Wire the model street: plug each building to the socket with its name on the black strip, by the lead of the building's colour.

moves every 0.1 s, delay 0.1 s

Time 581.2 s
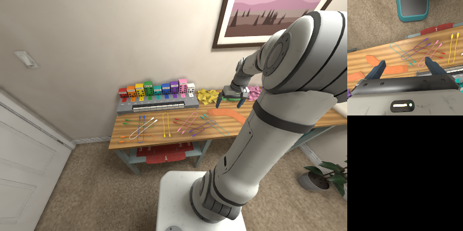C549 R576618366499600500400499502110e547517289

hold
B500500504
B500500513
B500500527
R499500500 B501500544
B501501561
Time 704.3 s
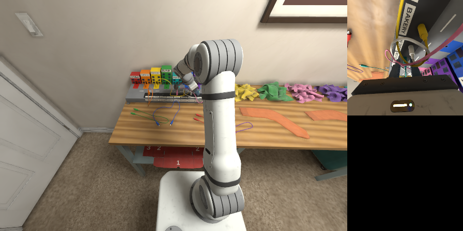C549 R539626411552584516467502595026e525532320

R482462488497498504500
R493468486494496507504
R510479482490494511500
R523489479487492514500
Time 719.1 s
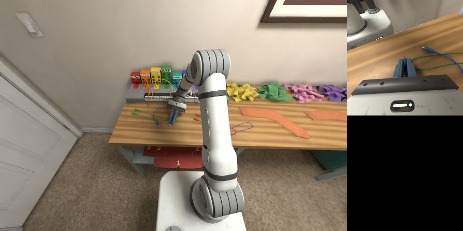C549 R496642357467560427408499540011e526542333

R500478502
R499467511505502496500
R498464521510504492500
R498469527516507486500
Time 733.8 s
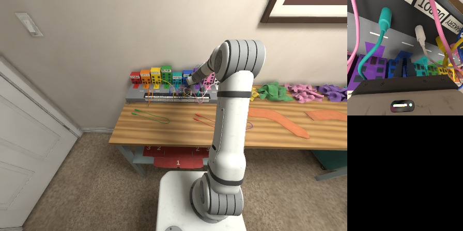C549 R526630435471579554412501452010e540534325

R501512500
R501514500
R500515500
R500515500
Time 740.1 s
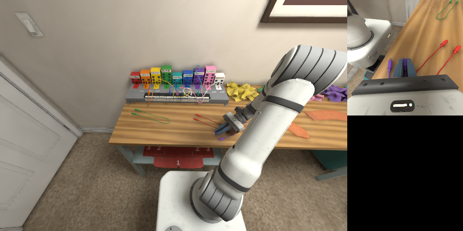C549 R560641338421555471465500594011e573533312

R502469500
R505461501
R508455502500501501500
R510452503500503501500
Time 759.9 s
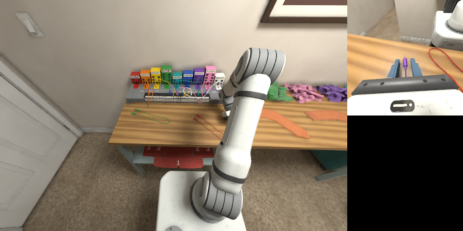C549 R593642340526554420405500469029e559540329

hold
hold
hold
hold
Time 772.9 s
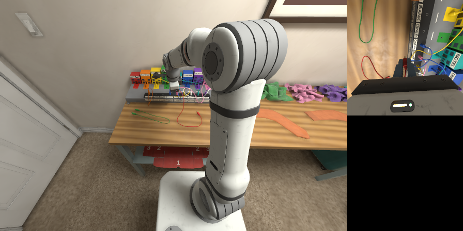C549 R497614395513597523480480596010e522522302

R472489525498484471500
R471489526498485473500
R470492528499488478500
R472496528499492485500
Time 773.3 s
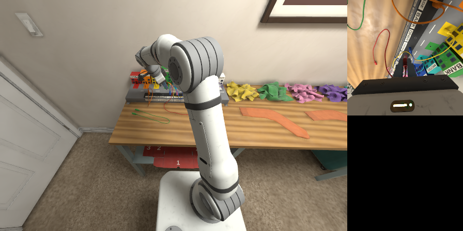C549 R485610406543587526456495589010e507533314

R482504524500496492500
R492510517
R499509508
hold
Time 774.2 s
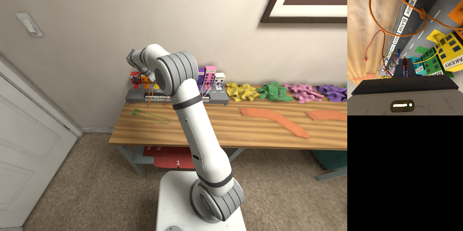C549 R480613413548584527452498588010e501540321

R500518500
R499527500
R499528499
R500525499
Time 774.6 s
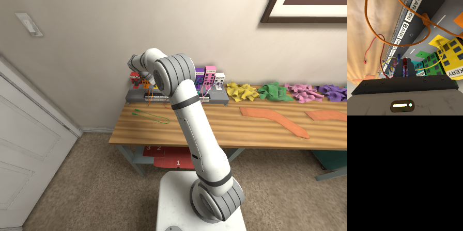C549 R480622413548583527452500588010e499543324

R500519500
R500513500
R500509500
R500507500
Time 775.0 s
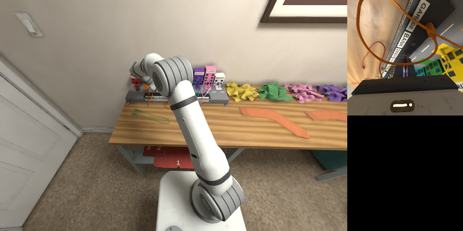C549 R480629413548583527452500588010e498545325

R500508500
R500511500
R500513500
R500515500
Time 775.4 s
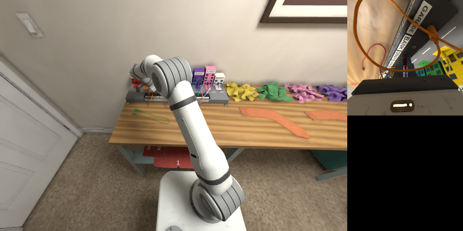C549 R480630414549583528452499588010e497545326

R500516500
hold
R500511500
R500506500
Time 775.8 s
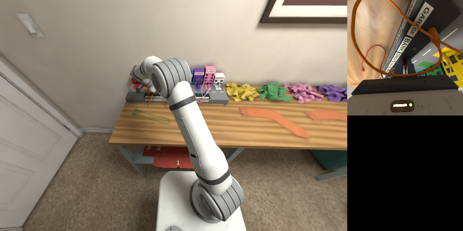C549 R480632414549582528452499588010e497546326

R500500500
R500499500
hold
hold
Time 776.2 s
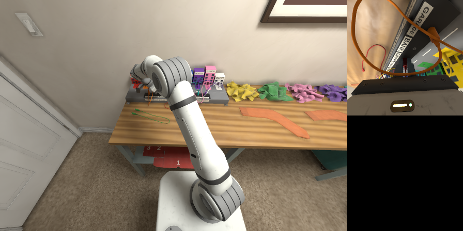C549 R480631413548583527452500588010e498545326

hold
hold
R500498499
hold
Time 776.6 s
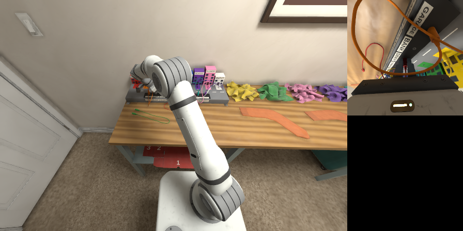C549 R480631413548583527452500588010e498545325

hold
hold
hold
hold
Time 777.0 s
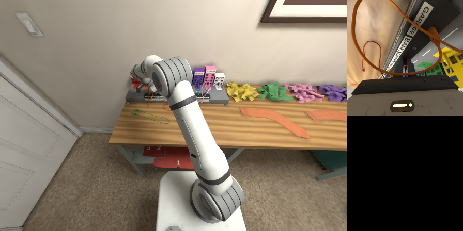C549 R480631413548584527452500588010e498545325

hold
hold
hold
hold
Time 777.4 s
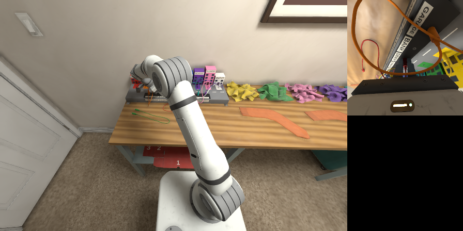C549 R480631413548584527452500588010e498545325

hold
hold
hold
hold
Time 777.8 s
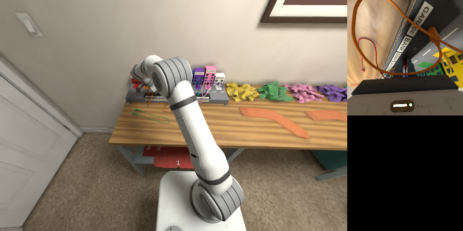C549 R480631413548584527452500588010e498545325

R500499499
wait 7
R500499500500500500516
hold
hold
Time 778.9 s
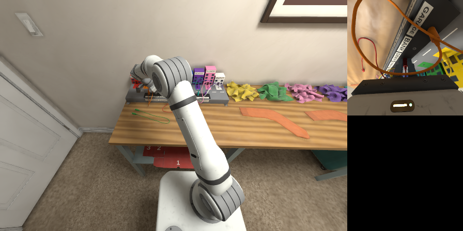C549 R480631413548583527452499588021e498545326

hold
R500499499
R496492497
R490482494
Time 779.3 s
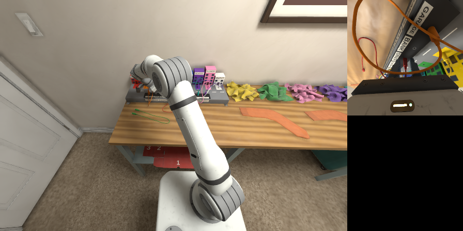C549 R480630413548583527452500588026e498545325

R483470490499499500500
R479462487
R484463485495496499500
R494468484491491497504
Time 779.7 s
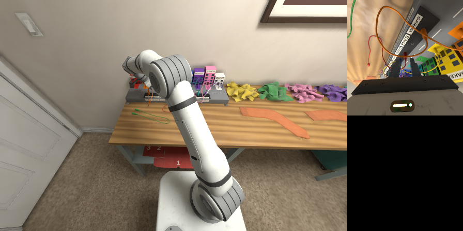C549 R472615407548584525448504585026e497542320

R510479484485485495500
R522487483480480494500
R528495484477478494500
R528498487476477493500
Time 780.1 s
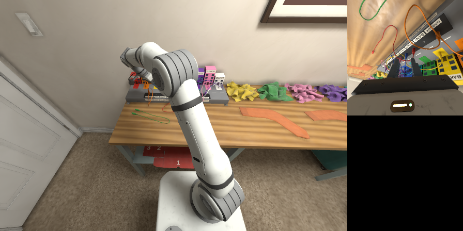C549 R479610401548586516430527566030e501537317

R527501488475476493500
R528502489475476493500
R528502488475476493500
R527503488475476493500
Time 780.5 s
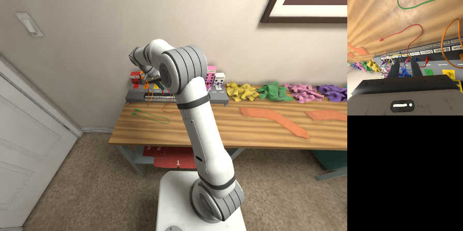C549 R491611396553585504418551525030e505535317

R527504488475476493500
R527504489475476493500
R527505489476475493500
R526506489476475493500
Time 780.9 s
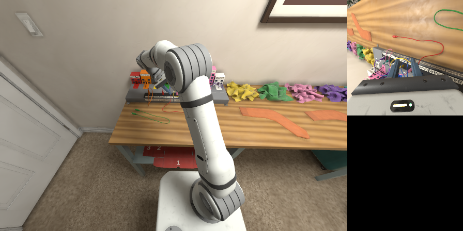C549 R502613392561579495423559476030e508535318

R527507489476476493500
R526508489475476493500
R526509489475476493500
R525509489475476493500
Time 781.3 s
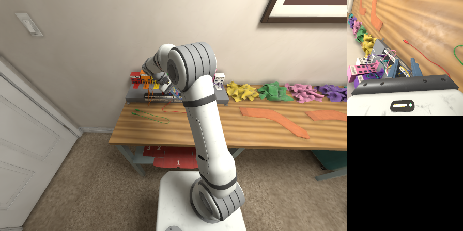C549 R513616387571570492444549433030e510534317

R525510490476476493500
R525511490476476493500
R526513489476476493500
R528515488476476493500
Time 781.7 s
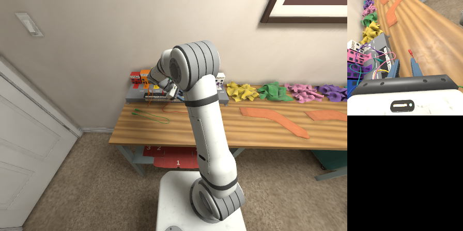C549 R525622382581559496481520404030e511533316

R531520488479479494500
R532526488483483496500
R524528493490490498500
R513524497496496499500
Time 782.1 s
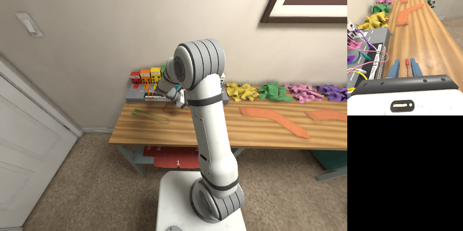C549 R537632378584555501502500400030e513532317

R505514500
R501505500
hold
hold
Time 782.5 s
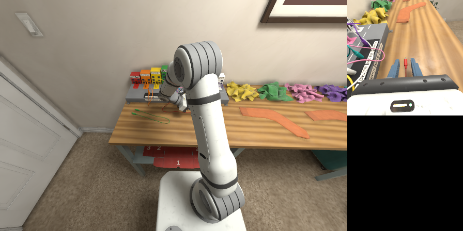C549 R537634378584554501502500400030e513534319

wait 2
R503505500500501500500
R507511500
R510516500500501500500
R510516500501501500500
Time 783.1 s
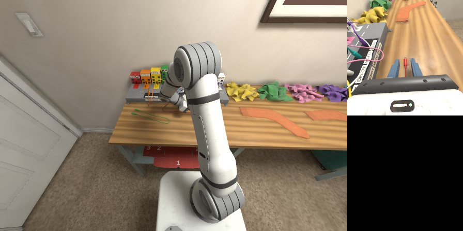C549 R539637378584554501501500400030e513535321

R508514500
R505510501
R503505500
hold
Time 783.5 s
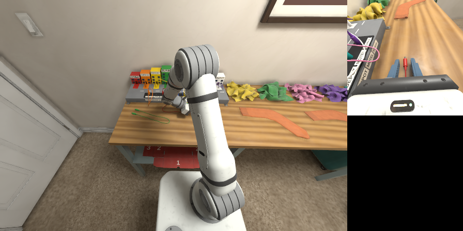C549 R542642378584554500500500400030e514537324

R501501500500500500470
hold
hold
hold
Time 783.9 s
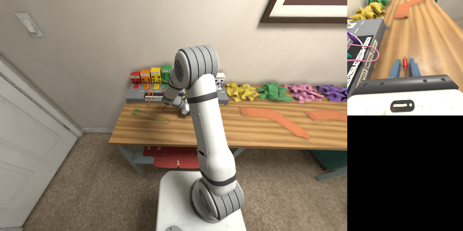C549 R542643378584554500500500400016e514537324

hold
hold
R500500500
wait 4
R500501501
hold
hold
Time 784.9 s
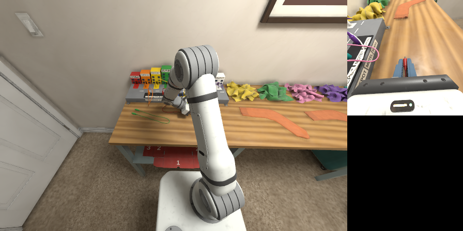C549 R542643378584554500500500400011e513537325

R497492502
R492482505
R481471510501501502500
R470467515502503504500
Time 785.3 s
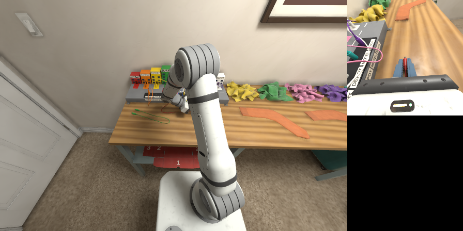C549 R537634381583556500499501400011e513535322

R460470519505506507500
R454475522508509511500
R451479523512511516500
R450481524514513520500
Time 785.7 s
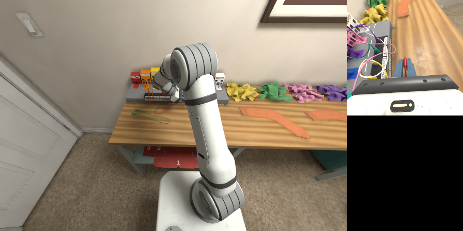C549 R520625389574567498487511401011e510535320

R449483524516515522500
R449485525516515523500
R449486524516515523500
R449486524516515523500
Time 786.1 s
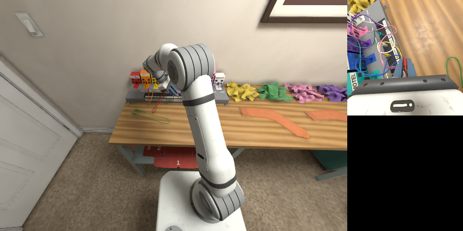C549 R499618399549587502461524411011e509536320

R448488525516516522500
R448490526516516522500
R447491525516515523500
R447491525516515523500
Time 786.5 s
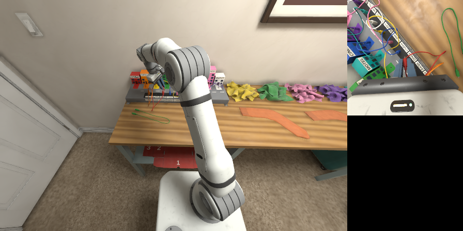C549 R474613411519597517432525431011e507537321

R447492525516515523500
R447494526516515523500
R447495526516515523500
R447496526516515522500
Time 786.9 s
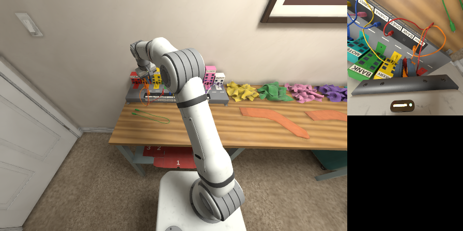C549 R455610420497594534415515450011e503539321

R446497526514513520500
R447499526512511516500
R452502527508508511500
R459506525505504507500
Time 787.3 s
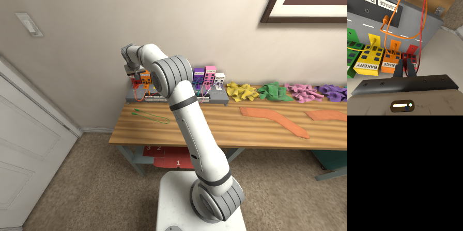C549 R433610431484585550406502466011e495547325

R474512521
R488514515
R498510508
hold
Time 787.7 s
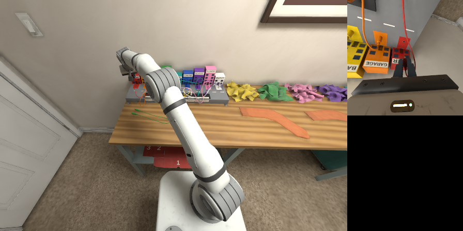C549 R426614438482583552406500467011e490556331

hold
R500500500500501500500
hold
hold
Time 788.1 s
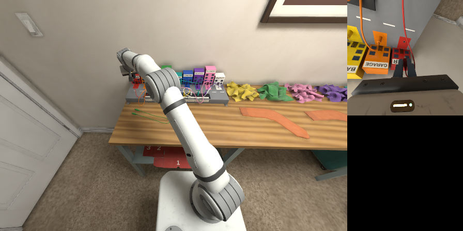C549 R426614438482583552405500468011e490556331

R503508502
R505518505
R504528505501500500500
R501531501
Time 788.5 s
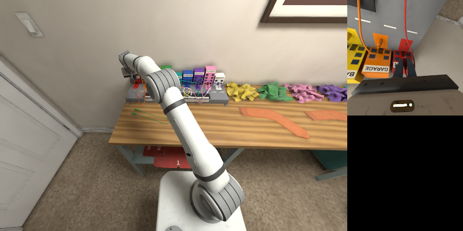C549 R428623439482583553405500468011e490558332

R497525496
R495517494
R495510495
R498507498
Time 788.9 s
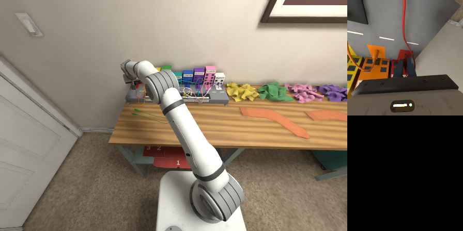C549 R426629438482583553405500468011e489559332

R500507500
R501509500
R500511500
R499514500
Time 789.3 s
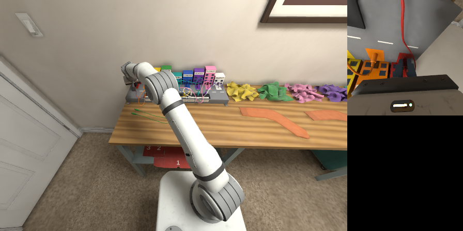C549 R426631438482582554405500468011e488559333

R499515500
R499516500
R499516500
R499513500
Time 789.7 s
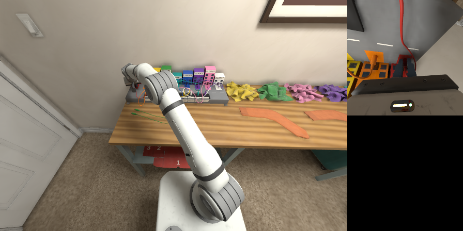C549 R426633438482582555405500468011e488559333

R499506500
R499500500
R499499500
hold
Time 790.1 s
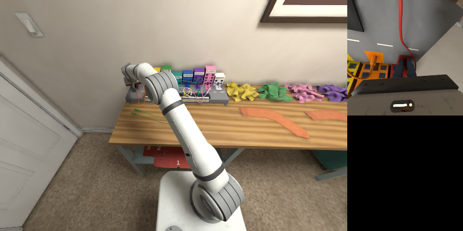C549 R426633438482583553405501468011e488560333

hold
R499499500500500500515
hold
hold
hold
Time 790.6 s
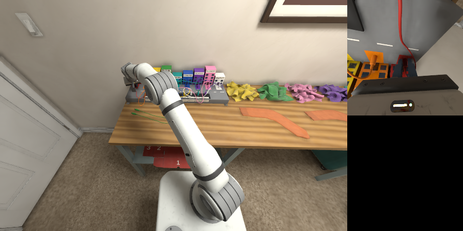C549 R426633438483583553405501468022e488560333

hold
hold
R502495497
R503487491500499500500
R505474483500499501500
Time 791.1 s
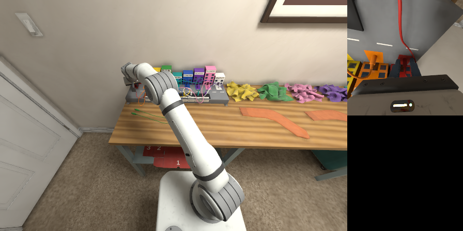C549 R427630436482583553405501468026e489557331

R508462475499500502500
R510459471495504508500
R510466470489511517500
R510478472484516523505
